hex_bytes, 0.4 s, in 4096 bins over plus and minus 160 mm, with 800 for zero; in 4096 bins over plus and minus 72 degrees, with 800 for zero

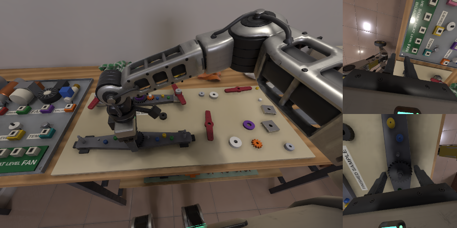R -126 387 227, 0 100 0, 20 0 -98, 74. L -467 255 107, 0 100 0, -7 0 100, 24. Base. Head -10 49. Camera 1269, 0 76 65, 100 0 0

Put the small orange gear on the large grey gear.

83280B73E80080080054C800800800800800800C7F800800800800800
